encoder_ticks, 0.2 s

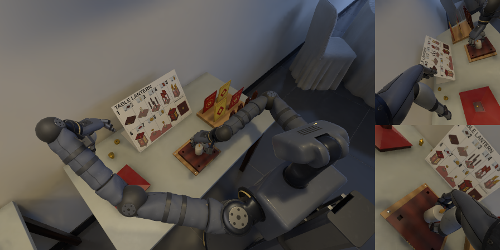R joints 88 13 -92 113 52 -78 77, 447 94 871, 0 1 -100, 89 46 0, 44, tips 15 18 125, 20 78 125, 4 76 126, -12 73 122, -28 75 110. L joints 106 54 -53 42 94 -113 -54, 540 490 1146, 0 0 -100, -57 82 0, 96, tips 15 12 123, 21 -106 124, 4 -106 125, -13 -107 122, -28 -104 102. Torso joints 583. Base. Camera 8 435 1795, 52 -32 -79, -53 -85 0
3053,2192,1006,3330,2637,1155,2924,44,15,18,125,20,78,125,4,76,126,-12,73,122,-28,75,110,3255,2658,1450,2530,3116,761,1428,96,15,12,123,21,-106,124,4,-106,125,-13,-107,122,-28,-104,102,583,0,0,2048

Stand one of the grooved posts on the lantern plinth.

3053,2192,1006,3330,2637,1156,2924,57,15,11,125,21,82,125,4,83,126,-12,83,122,-28,85,110,3255,2658,1450,2530,3116,761,1428,96,15,12,123,21,-106,124,4,-106,125,-13,-107,122,-28,-104,102,583,0,0,2048
